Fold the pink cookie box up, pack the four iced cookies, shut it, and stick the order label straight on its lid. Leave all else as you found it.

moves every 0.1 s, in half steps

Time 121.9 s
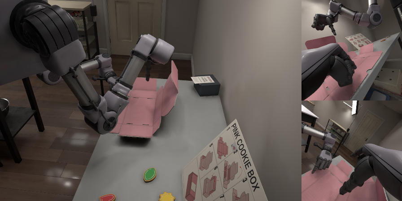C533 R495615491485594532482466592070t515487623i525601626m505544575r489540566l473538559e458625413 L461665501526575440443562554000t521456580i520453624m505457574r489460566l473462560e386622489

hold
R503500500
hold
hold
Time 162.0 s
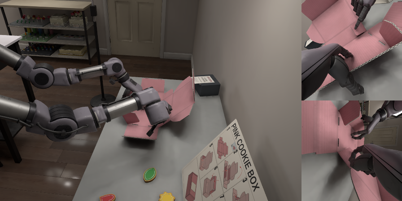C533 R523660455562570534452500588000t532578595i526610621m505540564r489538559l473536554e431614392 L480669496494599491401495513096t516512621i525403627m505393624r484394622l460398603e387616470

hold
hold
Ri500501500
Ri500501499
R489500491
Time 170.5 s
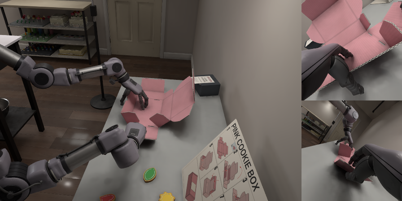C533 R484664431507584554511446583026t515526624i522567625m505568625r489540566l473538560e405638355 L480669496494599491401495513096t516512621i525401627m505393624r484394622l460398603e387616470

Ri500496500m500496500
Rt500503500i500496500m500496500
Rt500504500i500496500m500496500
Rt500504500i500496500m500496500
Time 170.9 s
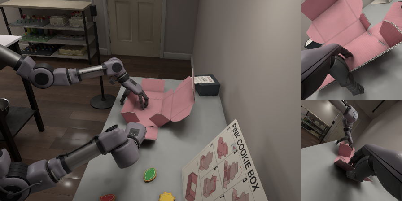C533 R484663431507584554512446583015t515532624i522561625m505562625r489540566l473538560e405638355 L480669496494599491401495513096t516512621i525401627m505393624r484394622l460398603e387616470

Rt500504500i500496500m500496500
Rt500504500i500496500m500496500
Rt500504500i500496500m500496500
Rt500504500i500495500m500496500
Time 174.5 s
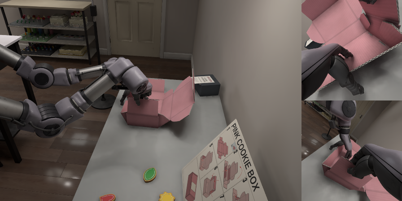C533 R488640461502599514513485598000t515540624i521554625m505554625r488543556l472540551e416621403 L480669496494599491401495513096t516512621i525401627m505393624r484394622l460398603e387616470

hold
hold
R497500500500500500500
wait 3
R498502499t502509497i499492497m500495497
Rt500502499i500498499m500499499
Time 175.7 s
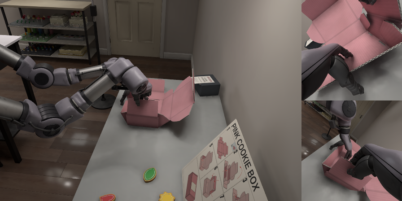C533 R488640461502599514513485598003t515537624i521556626m505556625r488543556l472540551e416621402 L480669496494599491401495513096t516512621i525401627m505393624r484394622l460398603e387616470

Rt500498500i500503500m500504500
Rt500493500i501509500m500507500r500499504l500499503
Rt500488500i501512500m500510500r500498506l500499504
Rt501488499i501508500r500497507l500499504
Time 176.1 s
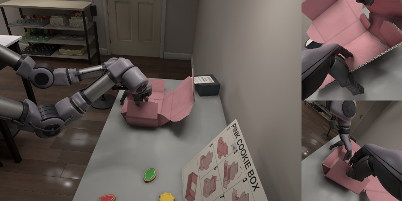C533 R488640461502599515513485598018t515530624i522564626m505562625r488542559l472539554e416621402 L480669496494599491401495513096t516512621i525401627m505393624r484394622l460398603e387616470

Rt501491499r500499505l500499504
Rr500500504l500499504
R497502492503500500500t500496500i500502500m500503500l500499503
R493508471514500499500t500494500i501506500m500506500l500499502
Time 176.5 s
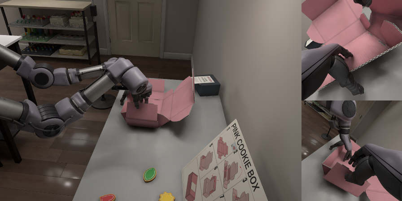C533 R488640461502599515513484598032t515520624i522567626m505567625r489540565l473538558e416622402 L480669496494599491401495513096t516512621i525401627m505393624r484394622l460398603e387616470

R492508451524500497500t500492500i501509500m500509500
R490496447524500497500t500492500i501508500m500508500
R492480454520500498500t500498501
R494474458517500499500t500502501
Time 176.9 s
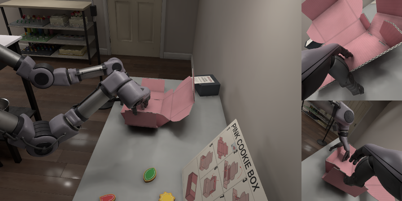C533 R487639451505595531512468594050t515512624i523577626m505577625r489541566l473538559e414630388 L480669496494599491401495513096t516512621i525401627m505393624r484394622l460398603e387616470

R493476462514500499500t500504501
R494486479
hold
hold
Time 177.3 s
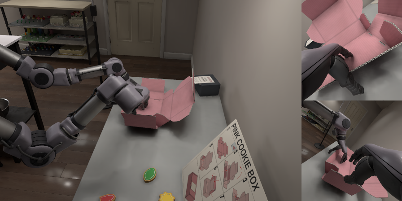C533 R486635447505593537512462592046t515516625i523577626m505577625r489541566l473538559e414632381 L480669496494599491401495513096t516512621i525401627m505393624r484394622l460398603e387616470

hold
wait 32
L494508498500500506500
L496500499499500504500
L497494500499500504500
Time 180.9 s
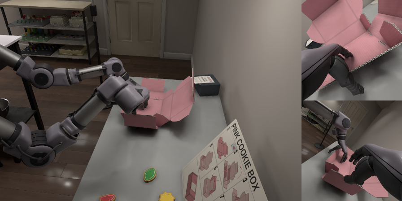C533 R486635446505593537512463592046t515516625i523577626m505577625r489541566l473538559e414632381 L479669496494599491401495513096t516512621i525401627m505394625r484394622l460398603e387616470

L500484500
L501454498t500499500
L503424500
L502410501t500505499i501493498m500497500
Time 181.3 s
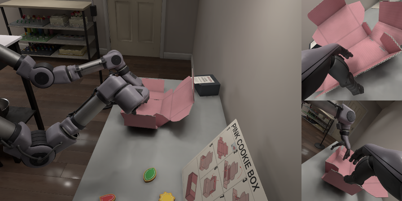C533 R486635446505593537512463592046t515516625i523577626m505577625r489541566l473538559e414632381 L480657496492599491401494513096t516512621i525401626m505396626r484394622l460398603e388615470

R500500500499502502500t500499500i500502500m500502500 L499410504500502500500t499505500i501489496m500493498r500496498l499496498
R503500503492508509500t500495500i500505500m500505500 L487448512504514495500t500507498i501489495m500491496r499493496
R505500507486516517500t500492500i501508500m500508500 L475486523508526491500t500507497i501487494m500490494r499490494l498492494
R503498508484520518500t500490500i501509500m500509500 L467508530511530491500t500510495i501487492m500489492r499490493l498489492
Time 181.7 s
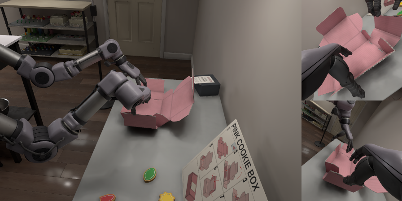C533 R487635447500595530523471593058t515510625i524584626m505584625r489541566l473538559e415630385 L476648499496600496403497525096t515521619i526389622m505385621r483385617l459394601e388615471

R502498507483520517500 L468508528509530489500t500511494i502485490m500489492r499491493
R503494505483520517500 L469506524509530489500t500511492i501491492m500489492r499490492l498489491
R503492505483520517500 L469504524510530488500t500512490i501490490m500489491r499490492l498490489
R500492506484520515500 L471502522512528489500t500513490i501489490m500490491r499489491l498492491
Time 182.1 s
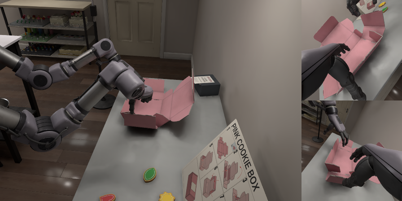C533 R487634448491598519539486591068t515505625i524588626m505588625r489541566l473538559e416627393 L470649505505600504411503546096t515531614i528375611m505371610r482373607l457382590e382620475

R499490504485522514500 L472504521512528489500
R497488503485522514500 L473502516510528488500
R496488505485520514500 L473500516512528486500r500499498l499497496
R496486505487520512500 L474498515513528488500l499497496
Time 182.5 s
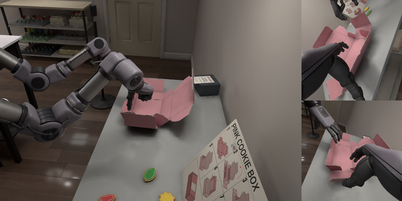C533 R486632448484598511553499585068t515505625i524588626m505588625r489541566l473538559e416623400 L465649509515598511422505563096t516538607i529368605m505367605r481367602l456379587e376624479

R496486505488520511500 L475498513512526489500l499497496
R497492503492512506500 L486498507507516492500l499497496
R499498502497504503500 Ll499497496
hold
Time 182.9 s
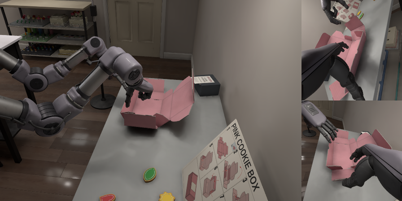C533 R485630449479598507561507579068t515505625i524588626m505588625r489541566l473538559e416620404 L462649510522596514431505572096t516538607i529368605m505367605r481367601l455375582e373626481

hold
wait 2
R502500501 L500500500
R502498501
R502498501
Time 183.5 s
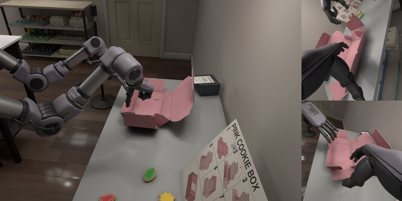C533 R486630449479598507561507579068t515505625i524588626m505588625r489541566l473538559e416620404 L462649510522597514431505572096t516538607i529368605m505367605r481367601l455375581e373626481

hold
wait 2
B501504497
B501512492
B502522486
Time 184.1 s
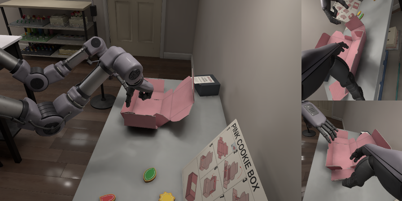C533 R486629449479598508561507579068t515505625i524588626m505588625r489541566l473538559e415620405 L462649511522597514432506573096t516538607i529368605m505367605r481367601l455375581e373626482

B504531481
B505538476
B506545470
B507552466
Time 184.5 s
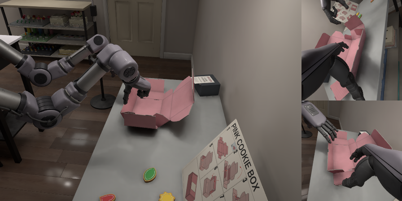C533 R483630453480598509567507574068t515505625i524588626m505588625r489541566l473538559e410620415 L464649517523597512437505578096t516538607i529368605m505367605r481367601l455375581e374626495

B508556463
B509561460
B509564458
B510568456
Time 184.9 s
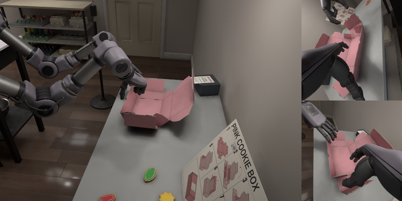C533 R480630461481598512575507565068t515505625i524588626m505588625r489541566l473538559e402620431 L469649526524597509447505584096t516538607i529368605m505367605r481367601l455375581e376626515

B510569455
B510569455
B510568455
B510565457
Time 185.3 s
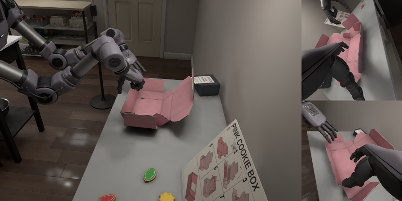C533 R477630471483598514584507554068t515505625i524588626m505588625r489541566l473538559e397620452 L475649537525597506459505591096t516538607i529368605m505367605r481367601l455375581e382626538

B509561460
B508557462
B507552466
B506545471
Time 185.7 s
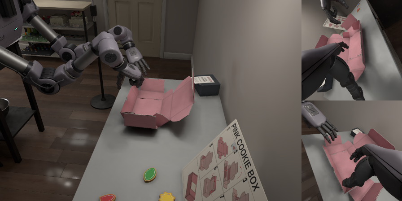C533 R476630478485598516589507545068t515505625i524588626m505588625r489541566l473538559e394620469 L481649544526597503469505595096t516538607i529368605m505367605r481367601l455375581e389626557

B505539474
B504531480
B503523486
B502514491
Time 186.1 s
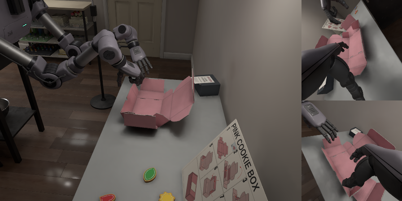C533 R476630483486598517592507539068t515505625i524588626m505588625r489541566l473538559e393620479 L486649549526597501475505597096t516538607i529368605m505367605r481367601l455375581e395626567

hold
hold
hold
hold
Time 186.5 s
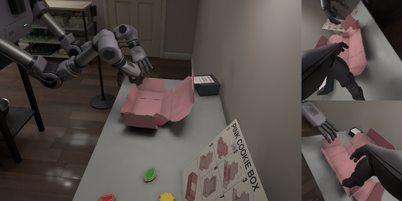C533 R476630483486598517592507538068t515505625i524588626m505588625r489541566l473538559e393620480 L486649549526597501476505597096t516538607i529368605m505367605r481367601l455375581e395626568

hold
hold
hold
R500504500 L500504500
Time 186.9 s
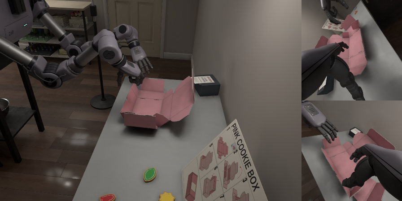C533 R476630484486598517592507538068t515505625i524588626m505588625r489541566l473538559e393620480 L486649549526597501476505597096t516538607i529368605m505367605r481367601l455375581e395626568

R500516500e500516500 L500516500e500516500
R500534500e500534500 L500532500e500534500
R498546499e500544500 L497546500e500544500
R500552500e497546500 L500552500e497544500
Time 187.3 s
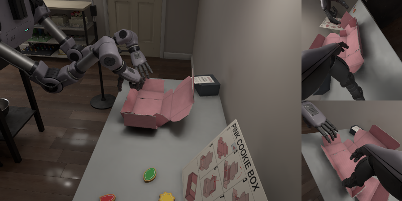C533 R476636484486598517592507538068t515505625i524588626m505588625r489541566l473538559e393626480 L486655549526597501476505597096t516538607i529368605m505367605r481367601l455375581e395632568

R500548500e497544500 L500548500e499542502
R500542500e499542502 L500542500e500542500
R500540500e500542500 L500540500e500542500
R500536500e502538501 L500536500e503540500
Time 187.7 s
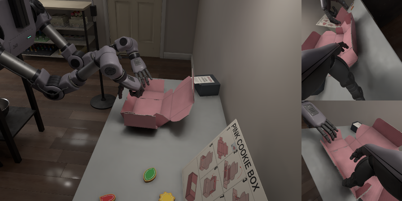C533 R476646484486598517592507538068t515505625i524588626m505588625r489541566l473538559e393636480 L486665549526597501476505597096t516538607i529368605m505367605r481367601l455375581e395642568

R500524500e504534501 L500524500e504536498
hold
hold
R502500501 L503500500
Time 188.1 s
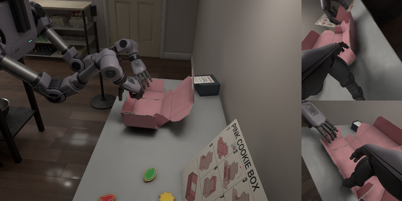C533 R476649484486598517592507538068t515505625i524588626m505588625r489541566l473538559e393640480 L486668549526597501476505597096t516538607i529368605m505367605r481367601l455375581e395646568

hold
hold
L500472500
L500448500
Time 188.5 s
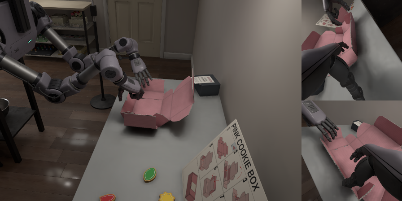C533 R476650484486598517592507538068t515505625i524588626m505588625r489541566l473538559e393640480 L486666549526597501476505597096t516538607i529368605m505367605r481367601l455375581e396645568

L500460500
hold
hold
hold
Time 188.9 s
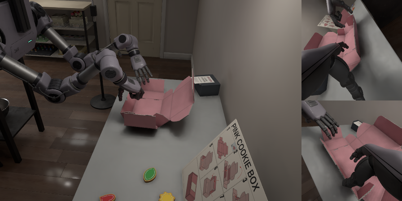C533 R476650484486598517592507538068t515505625i524588626m505588625r489541566l473538559e393640480 L486661549526597501476505597096t516538607i529368605m505367605r481367601l455375581e397644567

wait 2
Rt500499500i500503500m500501500
Rt499489499i501515496m500509498r500500506l500500501
Rt499474494i503528490m500522494r500509528l500499514
Rt500467488i504535483m500532488r497547547l496522541
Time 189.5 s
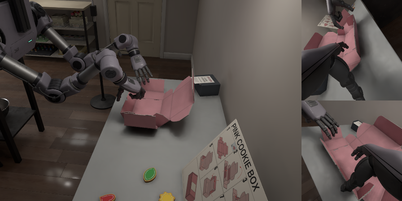C533 R476650484486598517592507538092t514493624i526603622m505598623r489541576l473537563e393640480 L486661549526597501476505597096t516538607i529368605m505367605r481367601l455375581e397644567

Rt501470485i503529483m500535483r493585531l487565538
Rt501481487i502517488m500523486l482586505
Rm500512491r496543491l486565481
Rr498515492
